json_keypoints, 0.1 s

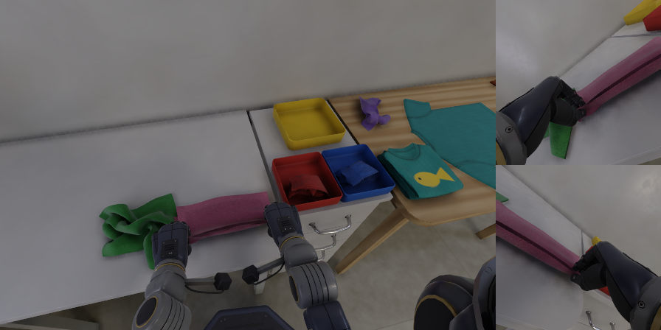R 374 -91 788, 43 5 -90, 89 10 44, 1, tips 15 35 125, 21 52 126, 1 51 127, -13 47 121, -27 49 110. L 348 130 788, 43 5 -90, -90 -10 -43, 1, tips 15 -35 124, 22 -51 126, 3 -52 126, -13 -48 122, -27 -49 110. Base. Head -6 52. Camera 106 -7 1371, 62 -6 -78, -10 -100 0
{"right": {"points": [321.9, -96.9, 895.5, 364.6, -92.4, 782.9, 383.6, -90.2, 792.3], "thumb": [15.0, 35.1, 124.9], "index": [20.8, 52.0, 126.1], "middle": [1.1, 50.8, 126.9], "ring": [-12.8, 46.6, 121.2], "little": [-27.2, 49.4, 109.6]}, "left": {"points": [296.5, 124.8, 895.9, 338.6, 129.2, 783.1, 357.5, 131.3, 792.3], "thumb": [15.4, -35.4, 124.3], "index": [22.1, -51.1, 125.9], "middle": [3.4, -52.0, 126.3], "ring": [-12.6, -47.7, 122.3], "little": [-27.1, -48.7, 109.6]}, "base": [0.0, 0.0, 0.000], "head": [-0.098, 0.899]}

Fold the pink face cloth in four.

{"right": {"points": [321.6, -96.9, 895.9, 364.8, -92.3, 783.6, 382.7, -90.3, 792.3], "thumb": [19.3, 71.2, 108.0], "index": [18.9, 30.0, 115.9], "middle": [5.2, 39.2, 120.2], "ring": [-12.8, 48.0, 121.7], "little": [-27.0, 50.2, 109.6]}, "left": {"points": [296.6, 125.0, 895.5, 339.2, 129.5, 783.0, 357.2, 131.5, 791.6], "thumb": [19.1, -68.6, 108.1], "index": [18.7, -30.4, 115.7], "middle": [4.6, -40.9, 120.0], "ring": [-12.5, -47.9, 121.9], "little": [-27.6, -50.2, 109.6]}}
